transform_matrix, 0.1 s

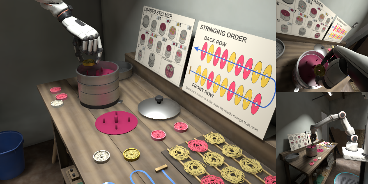R 672 93 209, -2 0 -100, 53 -85 -1, 32, tips 21 30 177, 21 103 178, 9 63 89, -15 61 79, -31 60 72. Base. Camera 97 -898 613, 59 67 -45, 75 -66 -1
matrix: 0.846 0.533 -0.015 0.672 0.533 -0.846 0.000 0.093 -0.013 -0.008 -1.000 0.209; gripper: 0.032; thumb: 0.021 0.030 0.177; index: 0.021 0.103 0.178; middle: 0.009 0.063 0.089; ring: -0.015 0.061 0.079; little: -0.031 0.060 0.072
base: 0.000 0.000 0.000

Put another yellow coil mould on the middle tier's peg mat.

matrix: 0.845 0.535 0.001 0.719 0.535 -0.845 0.001 0.101 0.002 -0.001 -1.000 0.200; gripper: 0.016; thumb: 0.022 0.044 0.174; index: 0.023 0.090 0.175; middle: 0.009 0.064 0.089; ring: -0.015 0.062 0.079; little: -0.030 0.059 0.073
